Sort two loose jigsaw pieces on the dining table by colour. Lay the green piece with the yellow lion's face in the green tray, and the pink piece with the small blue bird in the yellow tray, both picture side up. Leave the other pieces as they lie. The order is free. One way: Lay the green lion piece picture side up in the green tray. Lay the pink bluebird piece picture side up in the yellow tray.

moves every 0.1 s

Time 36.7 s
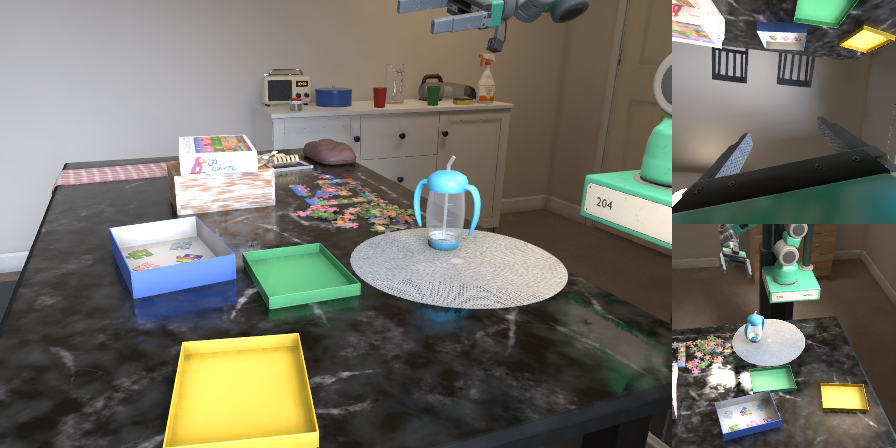C518 R536488524409515462541531414110e646445497

R500500500500500500460
R499504500504499500460
R498511501510499500460
R496521502518498499500
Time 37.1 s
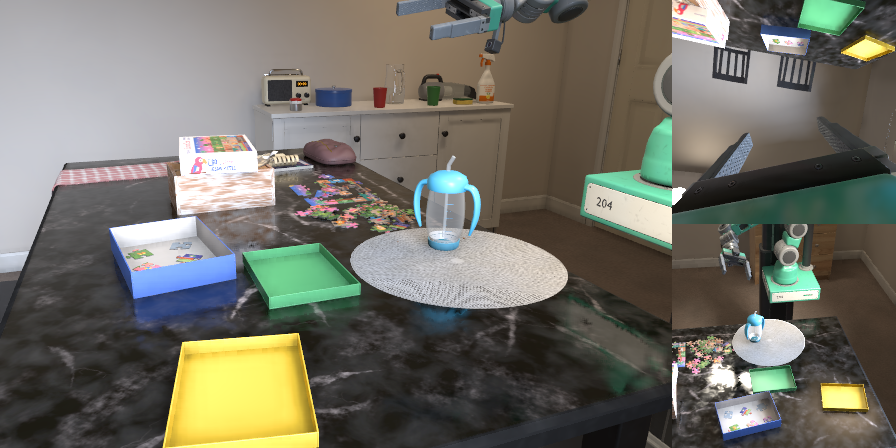C518 R536491524409518462542539418109e646445497

R495529503526496499500
R494535504531494499460
R494537505532492498460
R494537504532491498460
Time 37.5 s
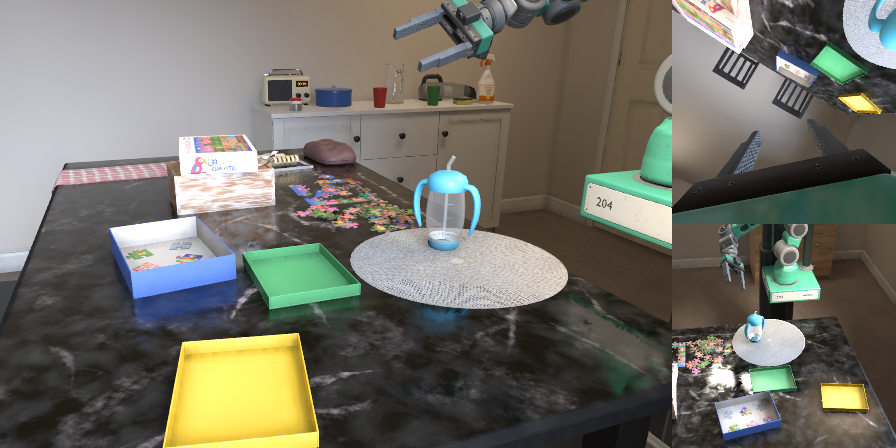C518 R533505526413535465549567445073e645446497

R494538504532490497468
R494538504531489497500
R494538505531487497500
R494538505530486496500
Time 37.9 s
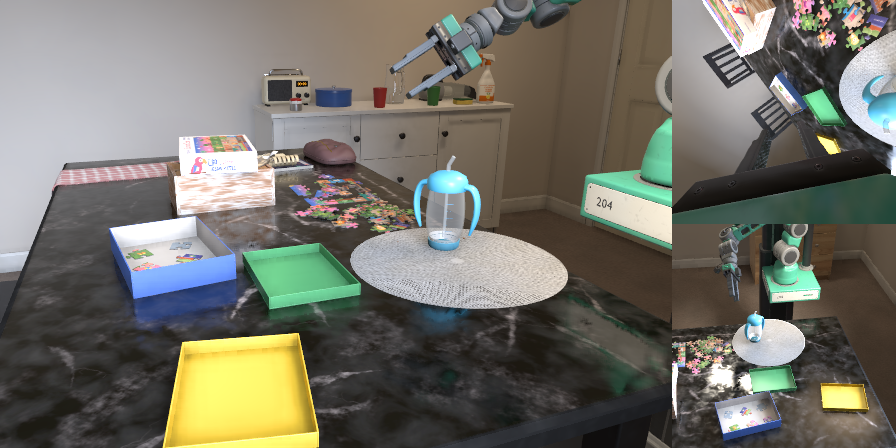C518 R531520527420551470557581486046e643447498

R493538504530485496500
R493539504529483496500
R494539504528482495500
R494538504527481494500
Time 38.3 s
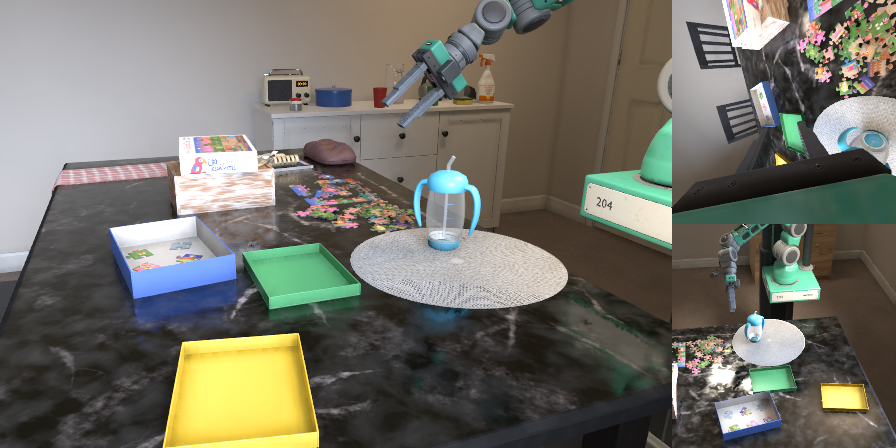C518 R528536529430567475560574531046e639450499

R494536503526480494500
R494536504525479494500
R494537505524478494500
R494537504523476493500
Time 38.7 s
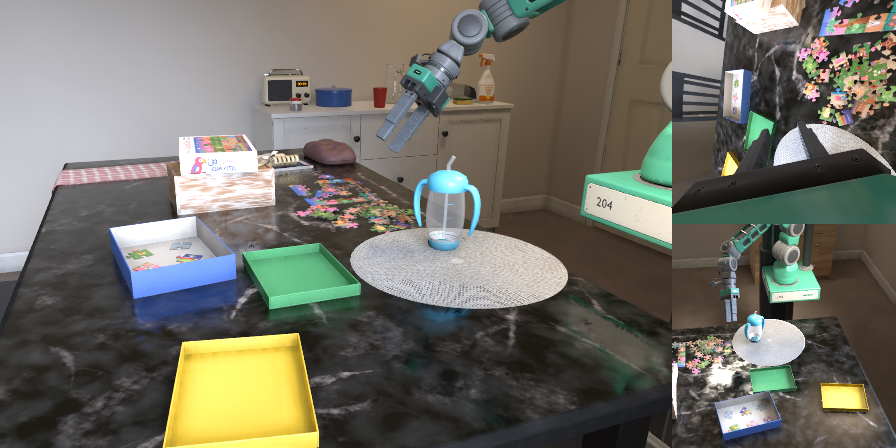C518 R526551530443580481549552570046e633453502

R494537504522476493500
R493537504521475492500
R494538504520474491500
R493538504518473491500
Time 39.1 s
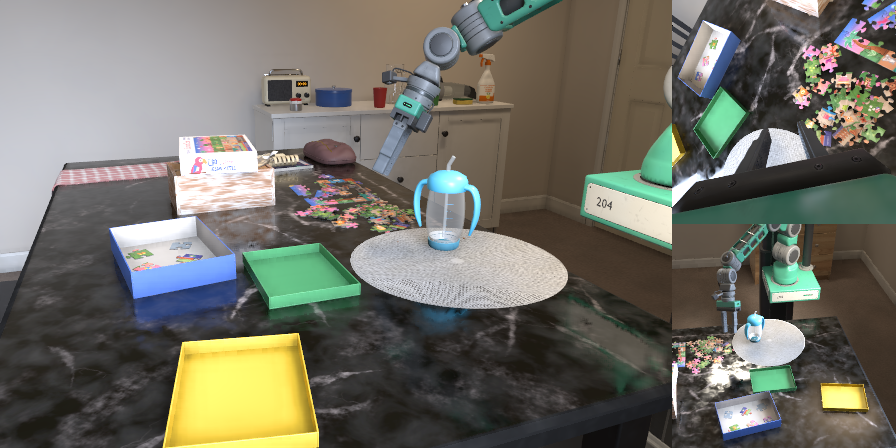C518 R523564532457589486528528592046e623458504

R494538504516472491500
R494537504515472490500
R494536504514472490500
R495532503511475491500
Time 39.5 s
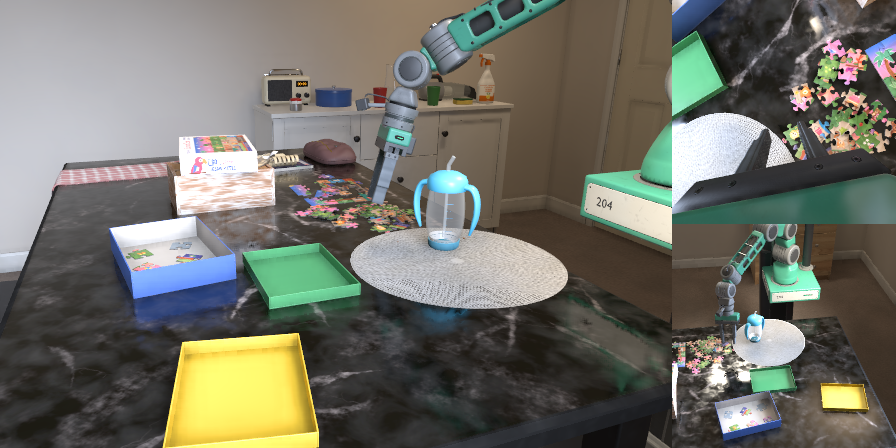C518 R520581534476597492487505599046e611466507

R496525502508481493500
R497515501505488496500
hold
hold
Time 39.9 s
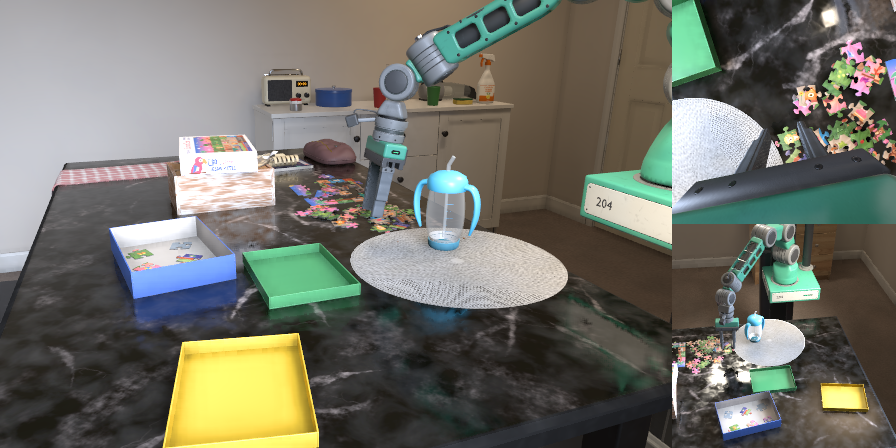C518 R520586534482598495473500596046e605471507

hold
R500500500
R500502500
R500509501
R500517501
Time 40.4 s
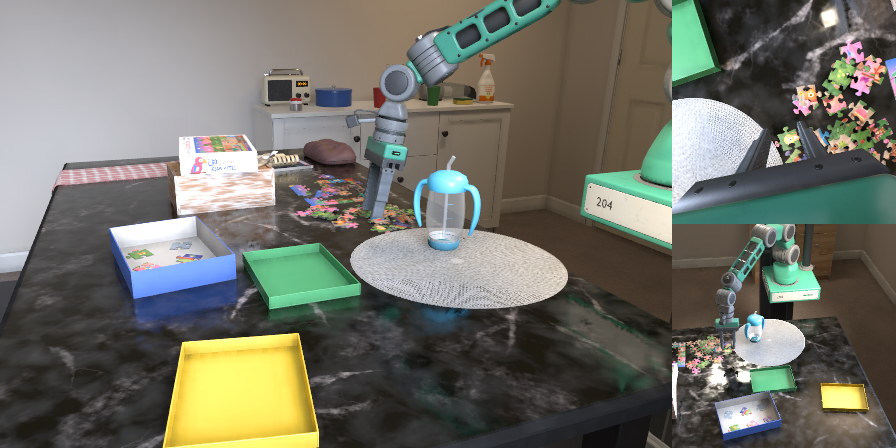C518 R520587534481598495473500596046e605471507

R501521501
R501521501
R500516501
R500511500
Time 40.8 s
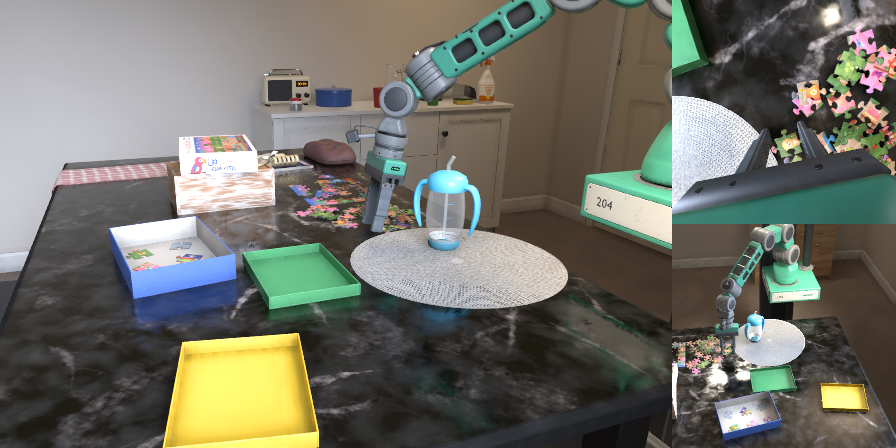C518 R520595535482598495473500596046e603475509

hold
hold
hold
R500503499500500500496
hold
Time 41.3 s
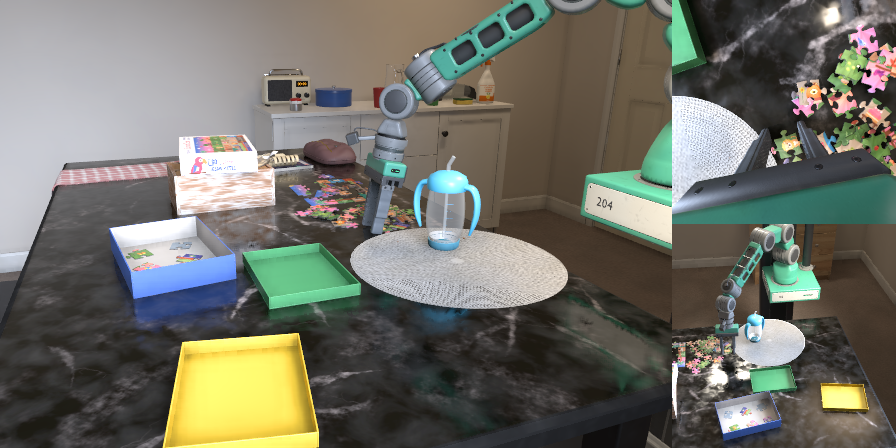C518 R520595535481598495473500596046e602475509

hold
R500503500500500500496
hold
R501503499500500500496
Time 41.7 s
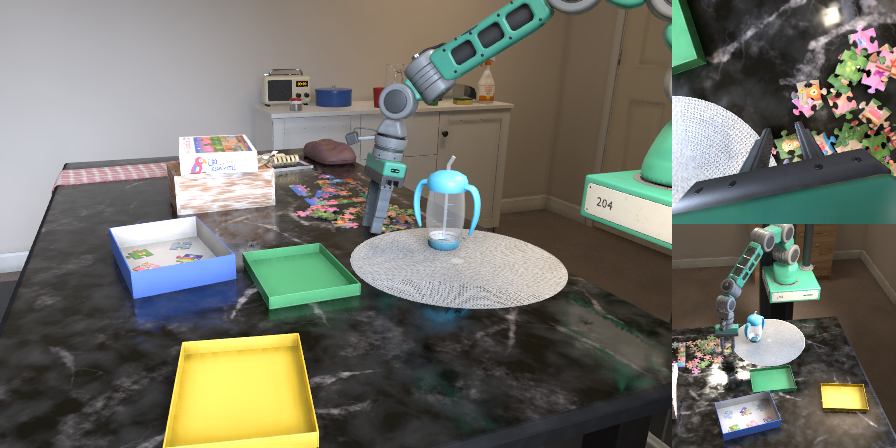C518 R519595535481598495473500596038e602476509

hold
hold
hold
R501503499500500500496
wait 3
R500493499
R500482498
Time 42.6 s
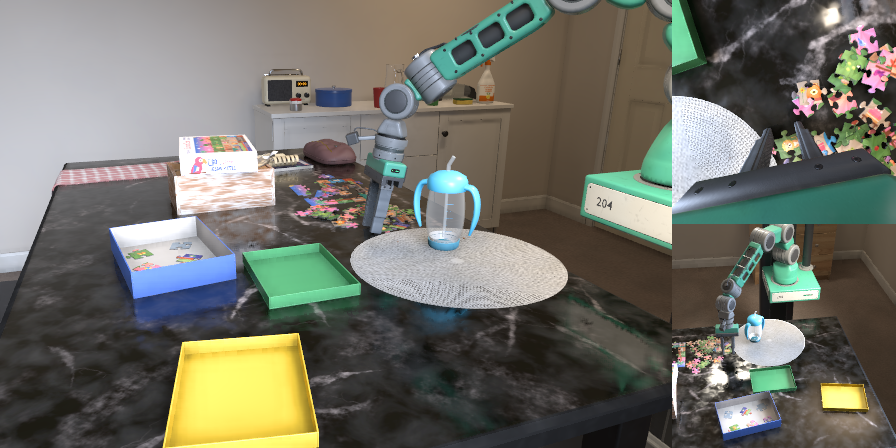C518 R520595535481598495473500596038e603475509

R498473496
R498474494
R497484496
R499493498
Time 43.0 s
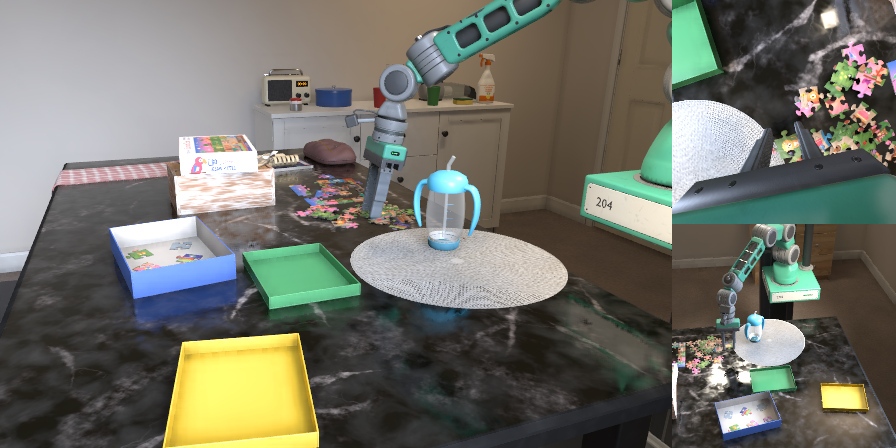C518 R519586533481598495473500596038e605470507

Re501505500
R500500500
hold
hold
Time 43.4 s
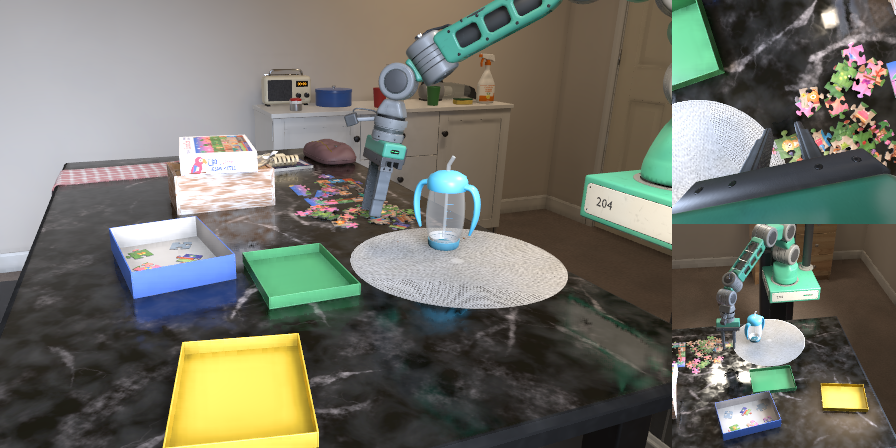C518 R519586533481598495473500596038e605471507

R494498492500501500500
R488496481500502500500
R480494468500503501500
R475493460500503501500
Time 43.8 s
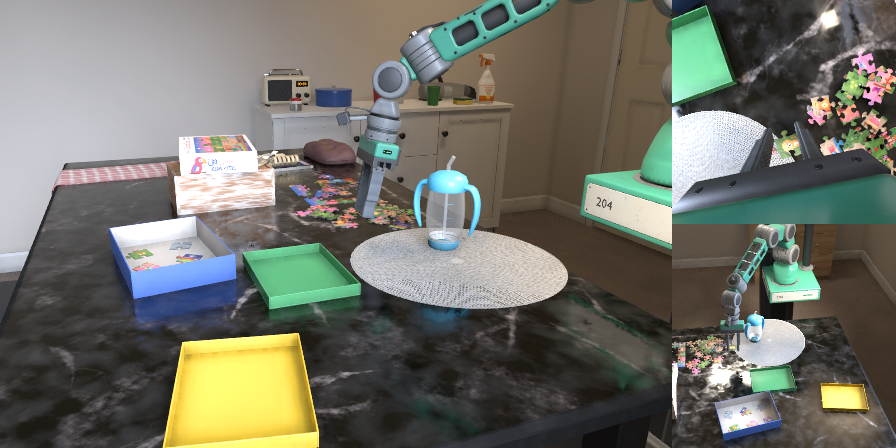C518 R513584524481598495476500597038e604471504

R471492454500504502500
R469493453499504502500
R470494453499504502500
R470495453499504502500
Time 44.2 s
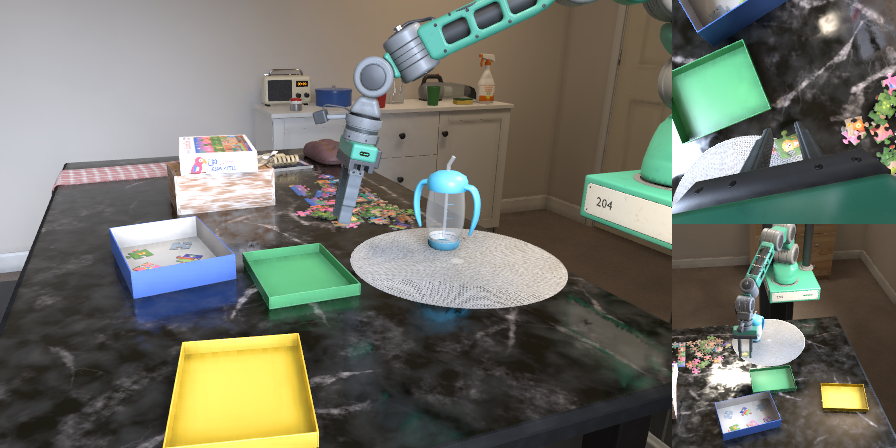C518 R501581506479598496482500598038e599473496

R470497452499504502500
R470499453499504502500
R470501453500504502500
R470502453500504502500
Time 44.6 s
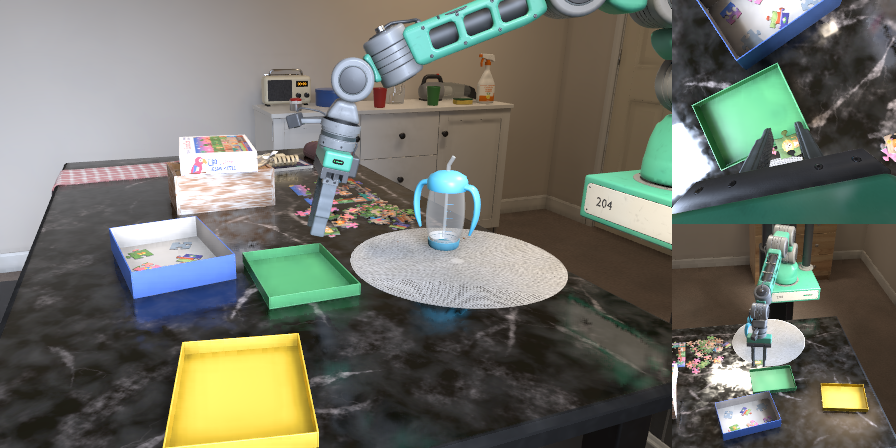C518 R489581487476597497487500599038e592478488

R470506454500504502500
R473513458499503502500
R480525470499502502500
R488532482
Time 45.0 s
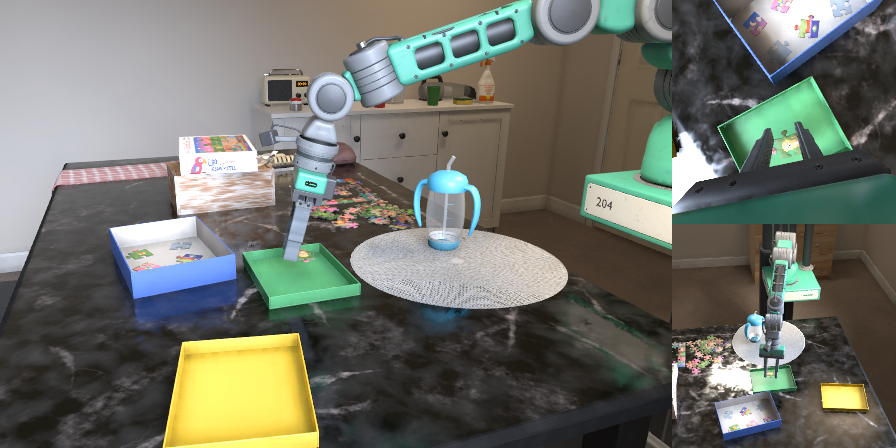C518 R480588472475597498491500600038e585488481

R494528492
R497518497500500501511
R499507499
hold
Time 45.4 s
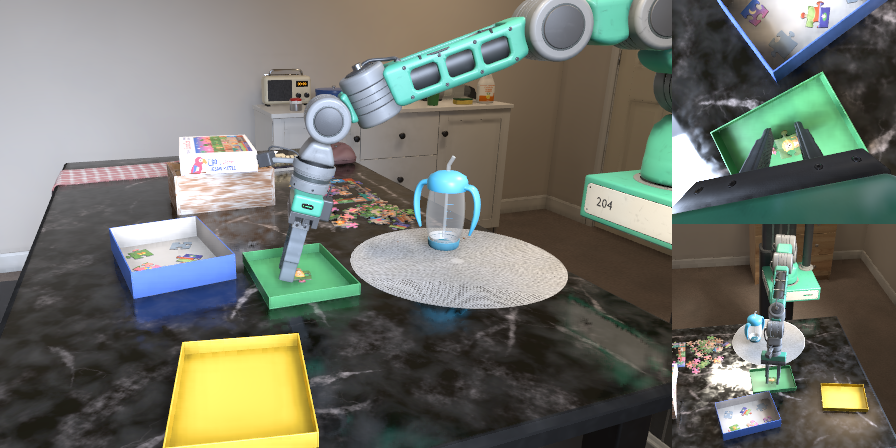C518 R479594470474597498491500600040e582494479

hold
hold
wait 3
R500489501
R500476502500499501500
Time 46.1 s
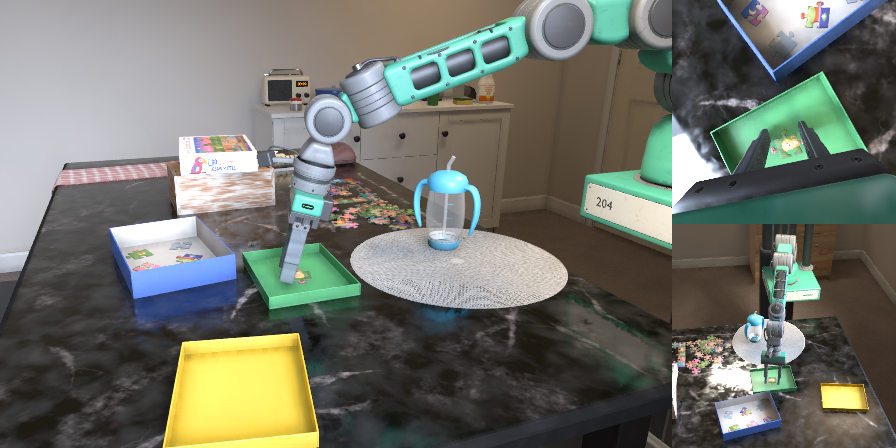C518 R479593471474597498491500600049e583493480

R500462508500498502500
R501460518500498502500
R500470535500498502500
R500487550500498501500
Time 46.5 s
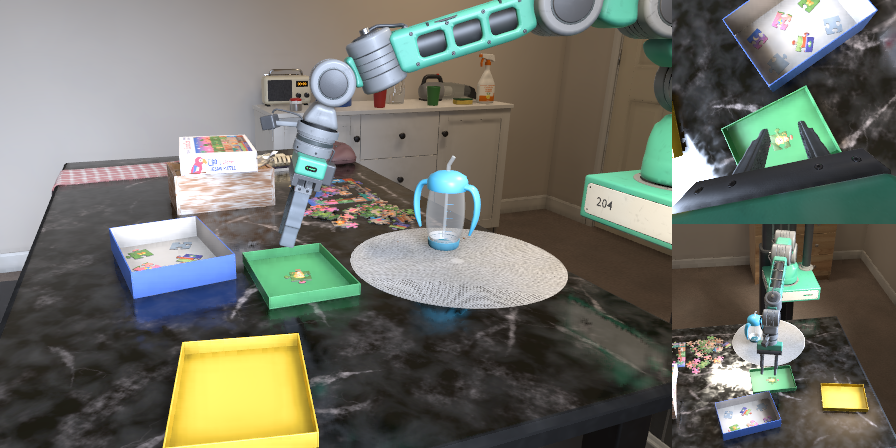C518 R479579477471596497489500599049e586484483

R500498560500498501500
R499499561499498502500
R499500559499498502500
R499501560500498502500
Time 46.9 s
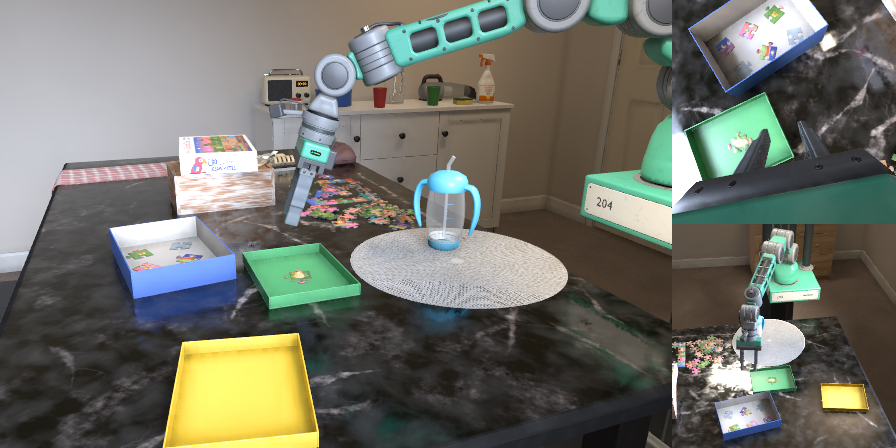C518 R479578501469595495486500599049e587484495

R499503558500498502500
R500504559500498503500
R500506559500498503500
R499507559500498503500
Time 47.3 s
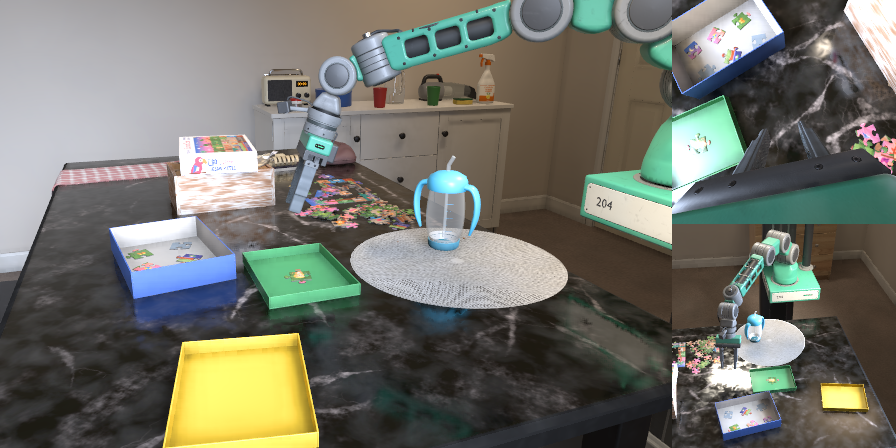C518 R478580525466594494483500599049e587488506

R499508558500498502500
R500509558500498502500
R499509558500498502500
R499509555499498503500
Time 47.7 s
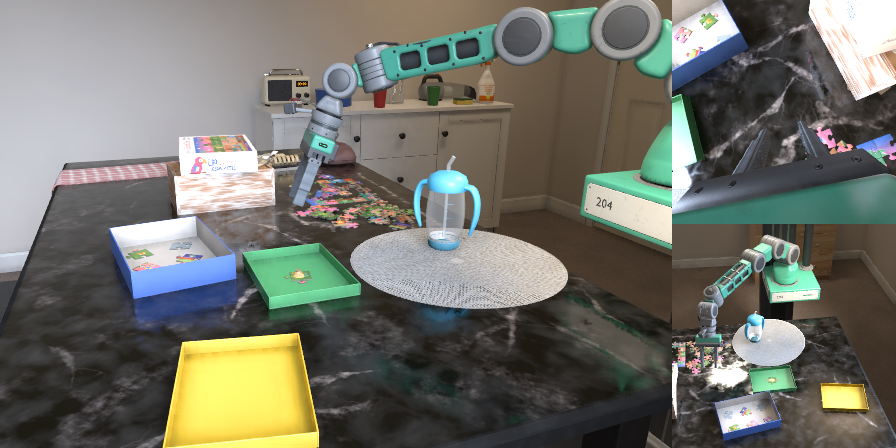C518 R478583548464593493480500598049e586499519

R499509543
R499507529
R499504518
R500503511500500501500
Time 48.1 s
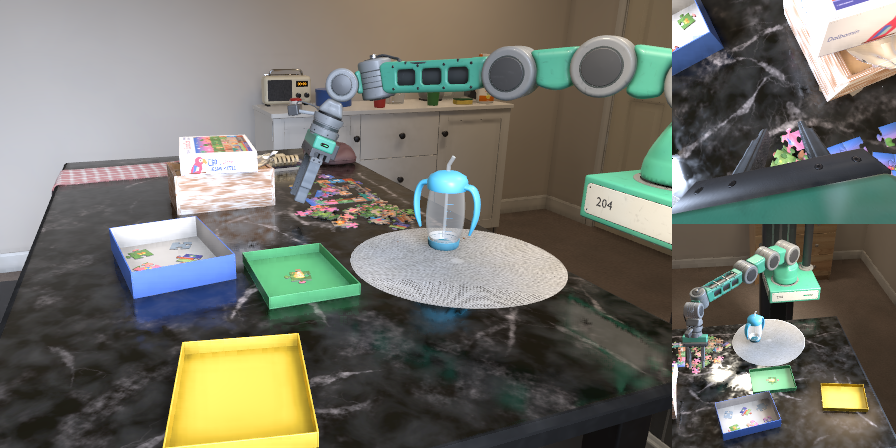C518 R478586562463592492479500598049e585514528

hold
hold
hold
hold
hold
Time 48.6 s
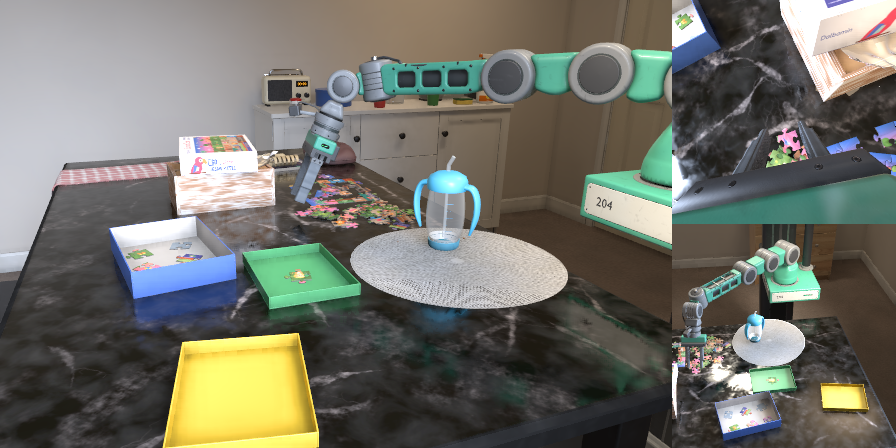C518 R478586563462592492479500598049e585515528

R500507500
R500514500
R501520500
R500519500
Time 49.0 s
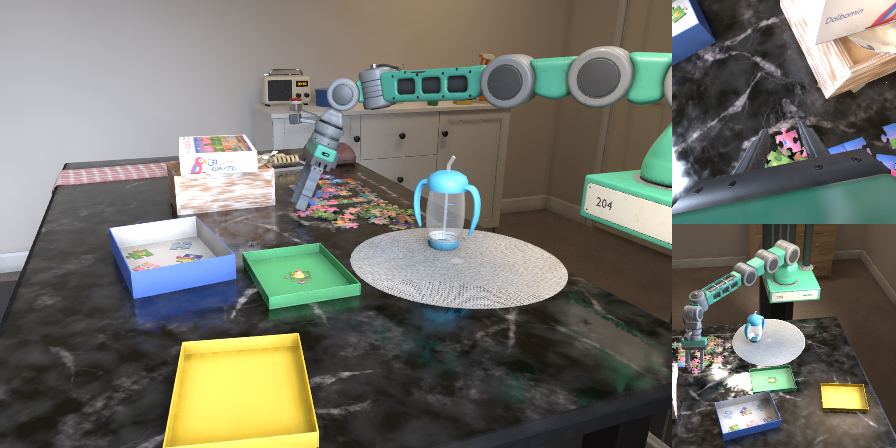C518 R478592563462592491479500598049e585517528

R500515501501500500500
R500510500e500516499
R500504500e501514500
Re500508501
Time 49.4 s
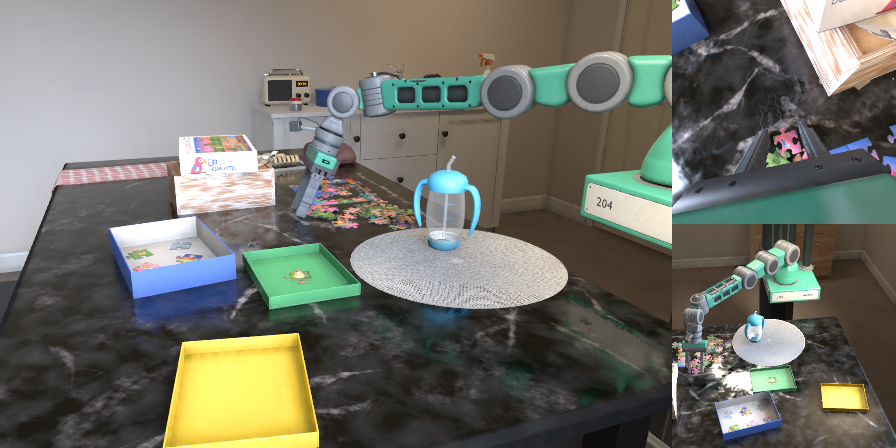C518 R478595563462592492479499598049e585522528

hold
R501502500500500500496
hold
hold
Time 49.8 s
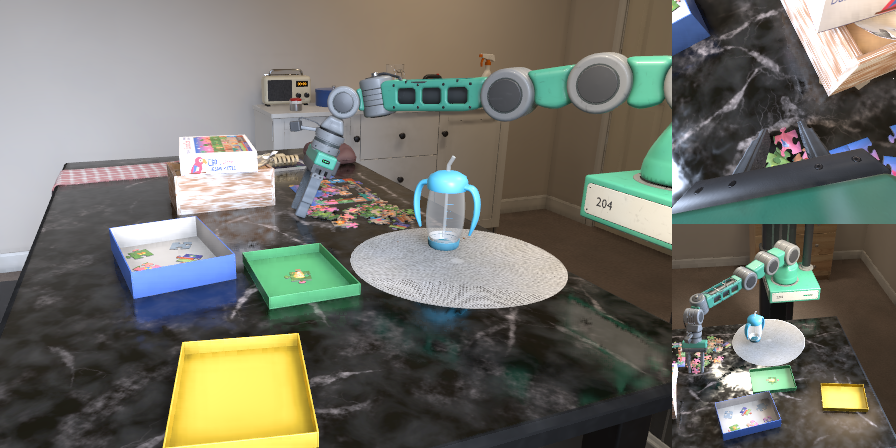C518 R478595563461592492479499598048e586523528

hold
R500502501500500499496
Re500498499
R500502501500500500496
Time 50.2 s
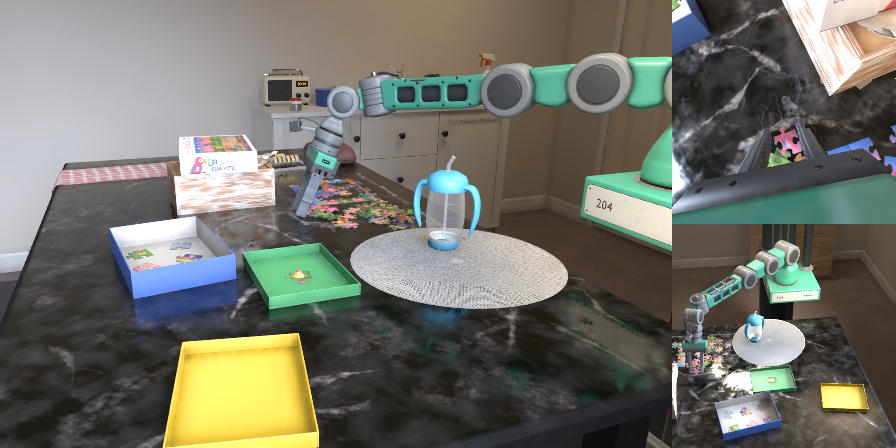C518 R478595562462592491478500598040e585522528

hold
R500502501501500500496
Re500498499
hold
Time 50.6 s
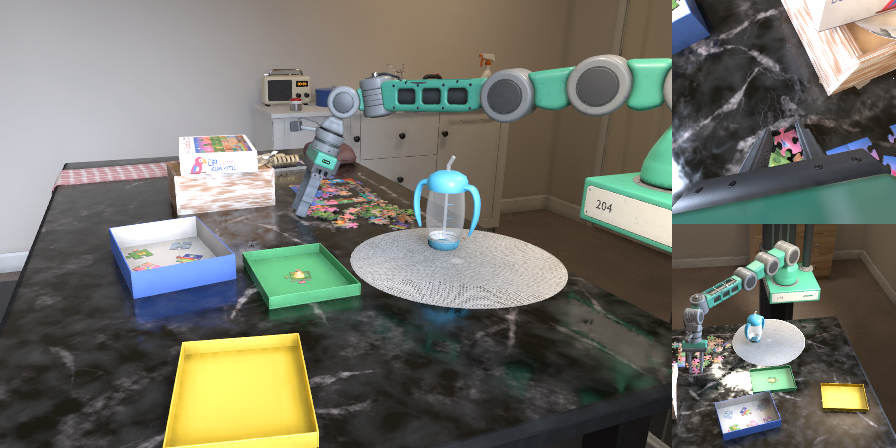C518 R479595563462592492478500598040e586524528

hold
hold
R496500500499500502500e500485500
R493498500499500504500e499479502
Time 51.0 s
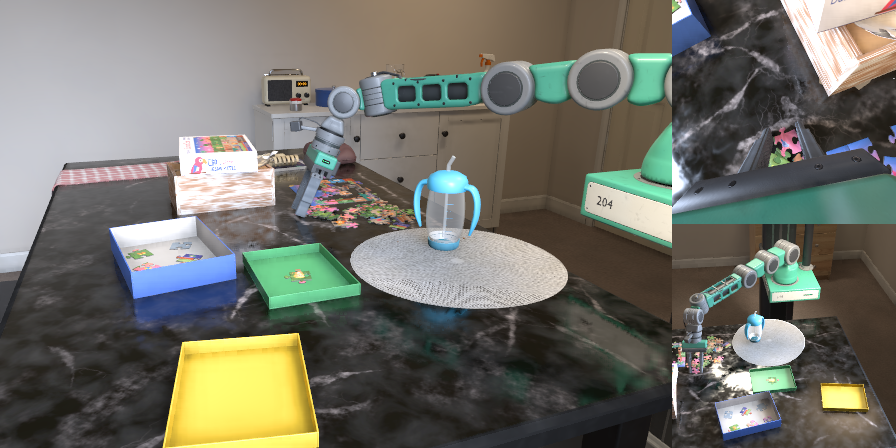C518 R478595563460591491478500598040e585520528

R491497499499500505500e500484502
R492495499499500504500e501490501
R495489498499500503500
R498482497
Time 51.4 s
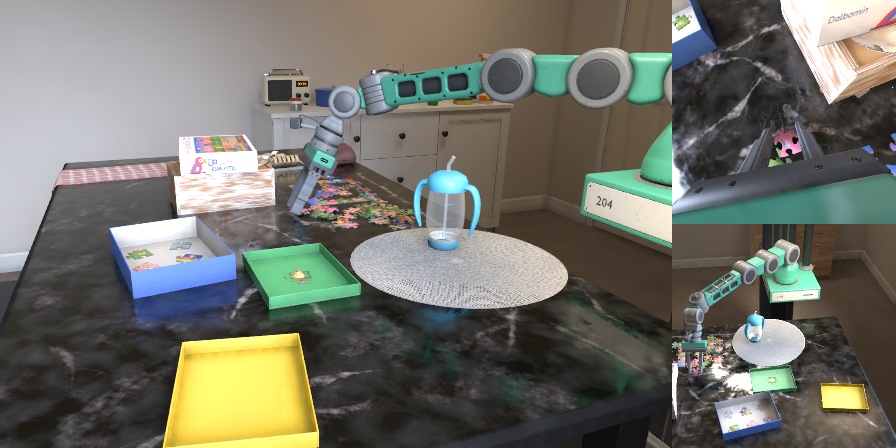C518 R475592562456589490478500598040e585515529

R500476495
R502477494
R502486496
hold
